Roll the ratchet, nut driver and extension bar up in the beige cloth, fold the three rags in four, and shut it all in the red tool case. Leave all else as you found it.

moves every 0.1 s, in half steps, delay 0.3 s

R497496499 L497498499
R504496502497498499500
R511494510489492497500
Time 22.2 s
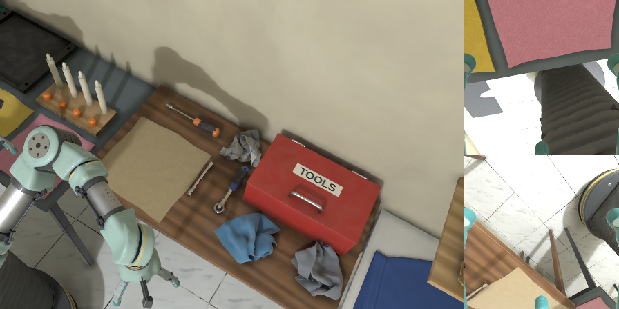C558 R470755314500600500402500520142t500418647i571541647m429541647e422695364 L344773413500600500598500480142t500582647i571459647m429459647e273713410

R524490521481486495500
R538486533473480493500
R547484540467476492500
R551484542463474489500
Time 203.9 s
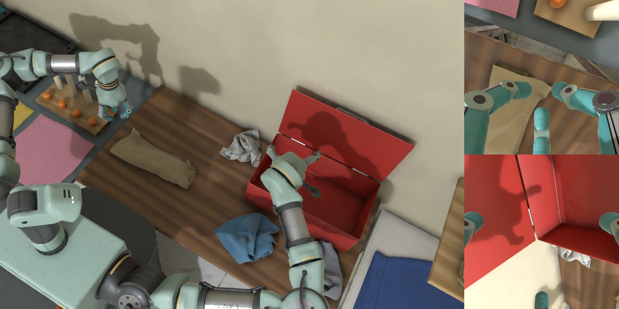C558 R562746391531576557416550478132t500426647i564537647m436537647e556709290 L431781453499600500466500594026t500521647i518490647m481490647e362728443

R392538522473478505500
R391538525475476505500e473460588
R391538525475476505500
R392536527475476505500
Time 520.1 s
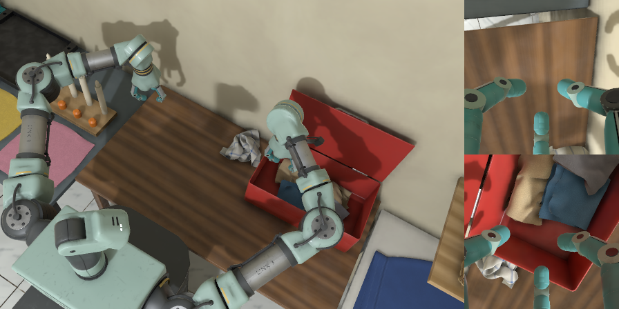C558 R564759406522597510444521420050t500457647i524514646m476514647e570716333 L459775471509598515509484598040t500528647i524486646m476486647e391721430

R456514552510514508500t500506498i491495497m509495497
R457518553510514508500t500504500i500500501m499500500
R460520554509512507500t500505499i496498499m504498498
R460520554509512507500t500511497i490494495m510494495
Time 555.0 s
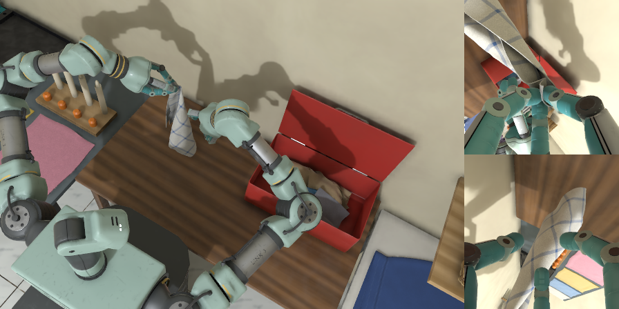C558 R504742423475581553426520435044t500470646i527515646m474515646e563727347 L480720434577561518503468595000t500509648i505495647m495495648e373718425

hold
hold
hold
hold
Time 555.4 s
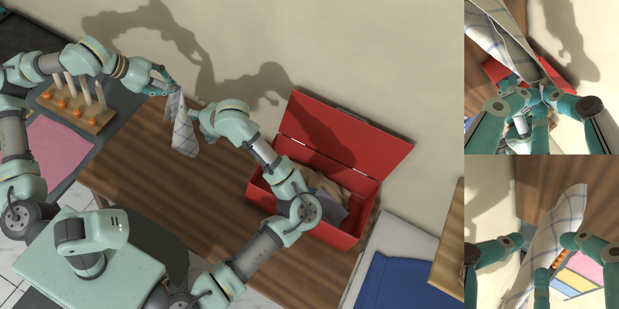C558 R504742423475581553426520435044t500470646i527515646m474515646e563727347 L480720434577561518503468595000t500509648i505495647m495495648e373718425

hold
hold
hold
hold
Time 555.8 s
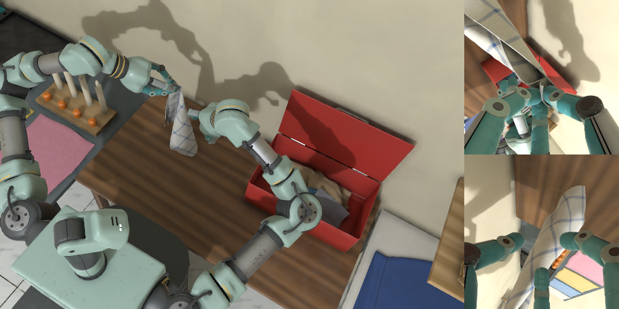C558 R504742423475581553426520435044t500470646i527515646m474515646e563727347 L480720434577561518503468595000t500509648i505495647m495495648e373718425

hold
hold
hold
hold
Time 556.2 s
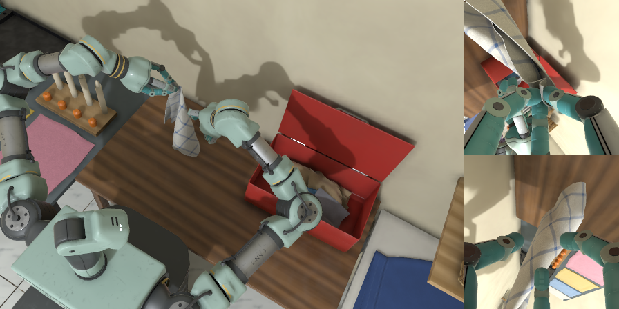C558 R504742423475581553426520435044t500470646i527515646m474515646e563727347 L480720434577561518503468595000t500509648i505495647m495495648e373718425

hold
hold
hold
hold
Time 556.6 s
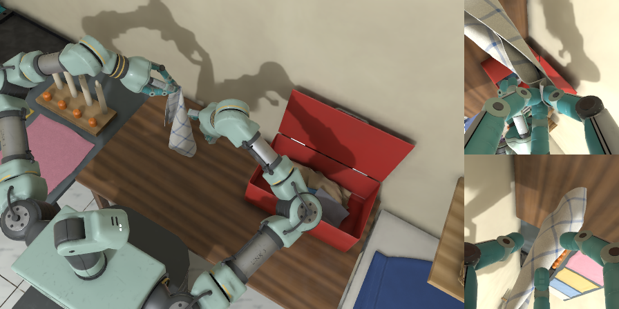C558 R504742423475581553426520435044t500470646i527515646m474515646e563727347 L480720434577561518503468595000t500509648i505495647m495495648e373718425

hold
hold
hold
hold
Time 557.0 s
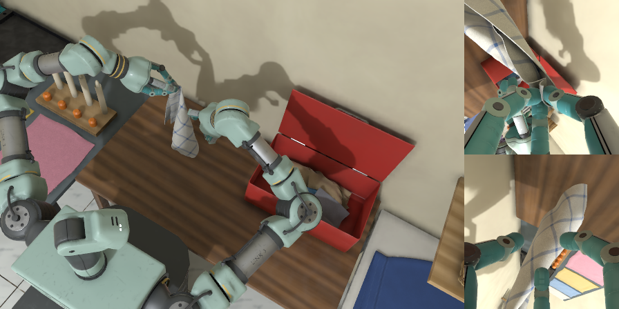C558 R504742423475581553426520435044t500470646i527515646m474515646e563727347 L480720434577561518503468595000t500509648i505495647m495495648e373718425

hold
hold
hold
hold
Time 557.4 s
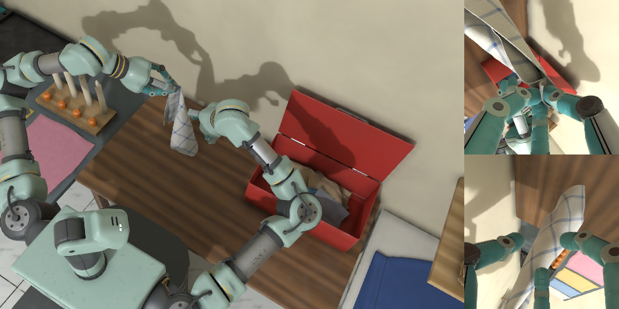C558 R504742423475581553426520435044t500470646i527515646m474515646e563727347 L480720434577561518503468595000t500509648i505495647m495495648e373718425

hold
hold
hold
hold
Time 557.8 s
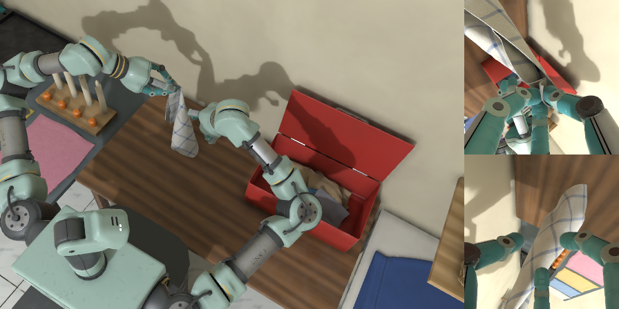C558 R504742423475581553426520435044t500470646i527515646m474515646e563727347 L480720434577561518503468595000t500509648i505495647m495495648e373718425

hold
hold
hold
hold
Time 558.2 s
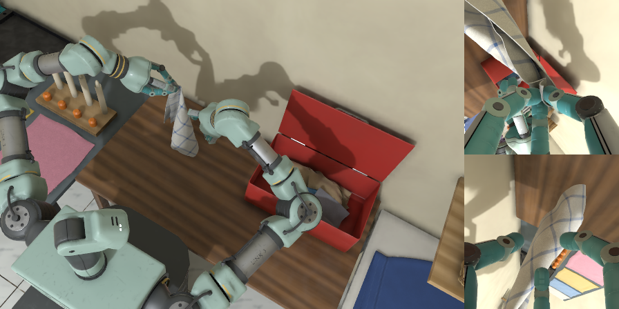C558 R504742423475581553426520435044t500470646i527515646m474515646e563727347 L480720434577561518503468595000t500509648i505495647m495495648e373718425

hold
hold
hold
hold
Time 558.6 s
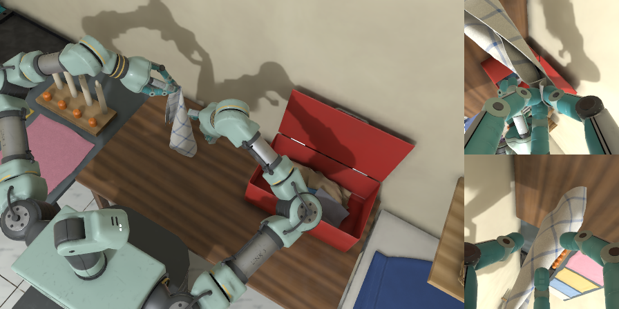C558 R504742423475581553426520435044t500470646i527515646m474515646e563727347 L480720434577561518503468595000t500509648i505495647m495495648e373718425

hold
hold
hold
hold
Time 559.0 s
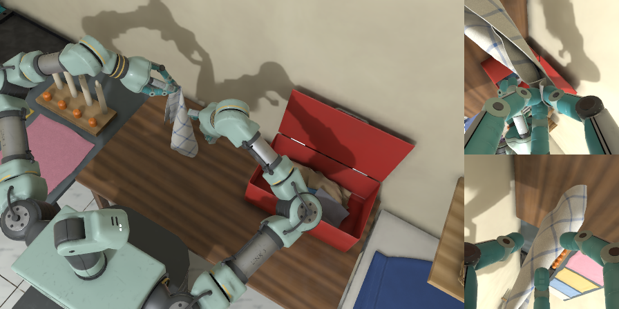C558 R504742423475581553426520435044t500470646i527515646m474515646e563727347 L480720434577561518503468595000t500509648i505495647m495495648e373718425

hold
hold
hold
hold
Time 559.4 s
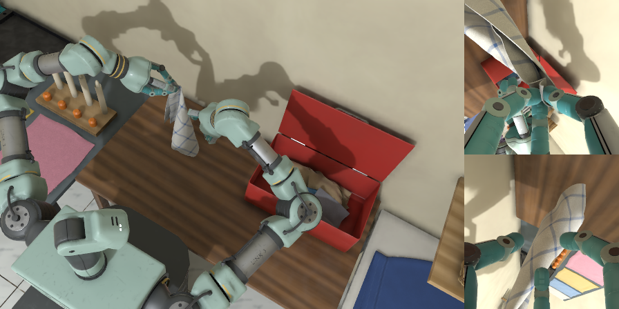C558 R504742423475581553426520435044t500470646i527515646m474515646e563727347 L480720434577561518503468595000t500509648i505495647m495495648e373718425

hold
hold
R501498497 L501496497504502502500
R501500495 L501496497508504505500
R503502494504498502500 L501494497514510508500
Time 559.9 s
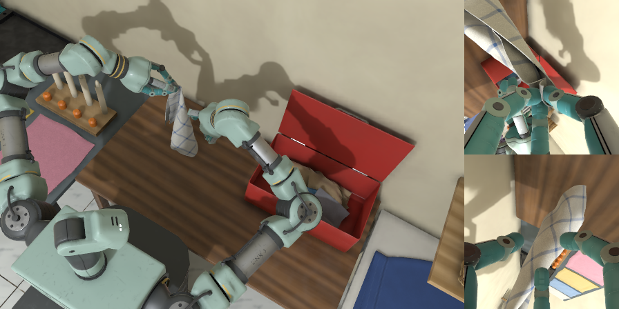C558 R504742423475581553426520435044t500470646i527515646m474515646e563727347 L480720434577561518503468595000t500509648i505495647m495495648e373718425

R507504491505498504500 L502494499519514512500
R507506489506496506500 L500492500525520515500
R507506489504496507500 L501490502531522517500
R507506489504496507500 L501488502532524518500
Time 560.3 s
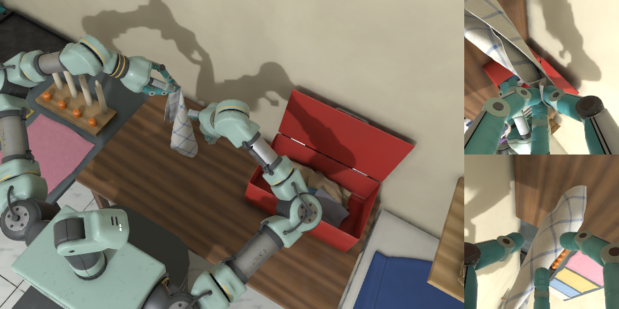C558 R504743422474580554427520435044t500470646i527515646m474515646e564729347 L479720434576563519507463593000t500509648i505495647m495495648e374717425

R507506489504496507500 L501488502534524517500
R507506489504494507500 L500488500534524517500
R506508487504494507500 L500490500534524517500
R506508487504494507500 L500490500532524518500
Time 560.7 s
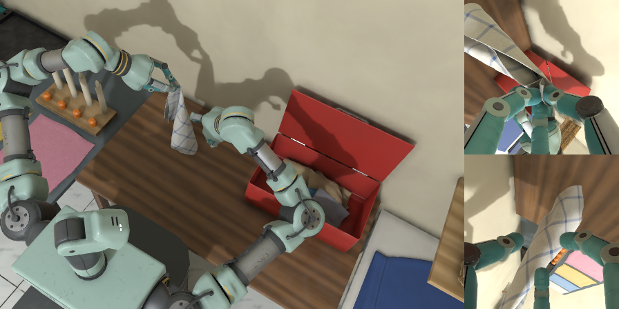C558 R506744421470578555427519434044t500470646i527515646m474515646e566733344 L480719435572567520523450583000t500509648i505495647m495495648e377715425

R507508489506496506500 L501490502533524520500
R507506489504496507500 L499490503533524520500
R507508489504496507500 L499490503534526517500
R507506489504496507500 L498490501534526517500
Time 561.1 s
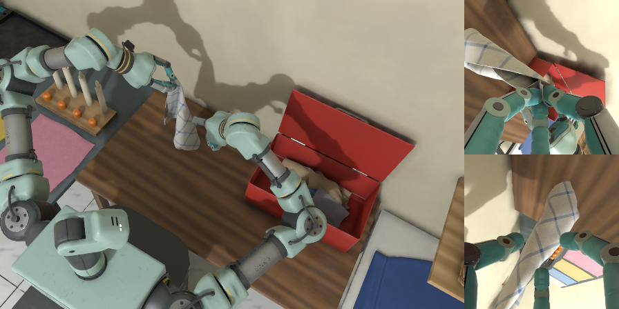C558 R507746419465575556429517432044t500470646i527515646m474515646e569738342 L479718436567570524541438567000t500509648i505495647m495495648e380713425

R507508489506494506500 L500490500534524517500
R507508489506494506500 L501490502533524520500
R507508489504496507500 L501490502532524518500
R505508488503496510500 L501490502530526519500
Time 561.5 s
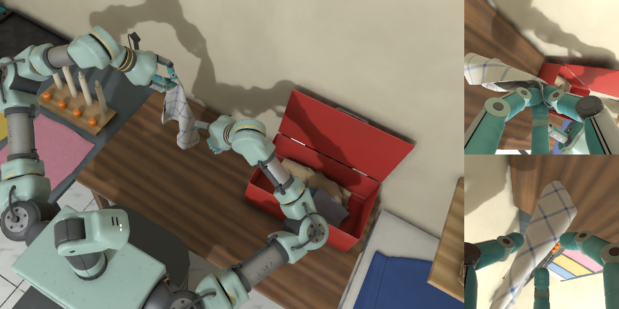C558 R508748418461572557430516431044t500470646i527515646m474515646e571742339 L479717437563572528557432547000t500509648i505496647m495495648e383711425

R501510490503496510500 L498492501528526520500
R499512491502494508500 L498492501527528521500
R499514494501496509500 L498492501525530522500
R497514495501496509500 L499490503523530523500
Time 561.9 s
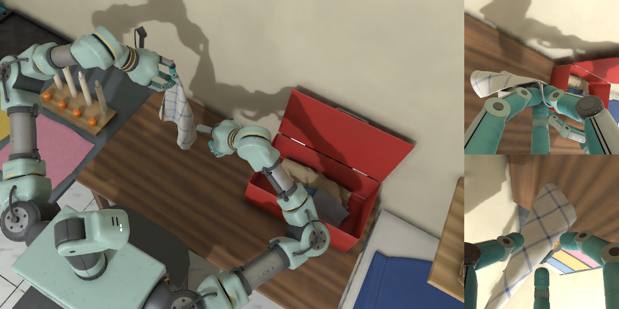C558 R509749416456569558431515429044t500470646i527515646m474515646e572748337 L479716438559574532570433525000t500509648i505496647m495495648e386709425

R497516495501496509500 L499490503523530523500
R495514496501494509500 L501490502523530523500
R494516494501496509500 L500492500523530523500
R494514494501496509500 L498492501523530523500
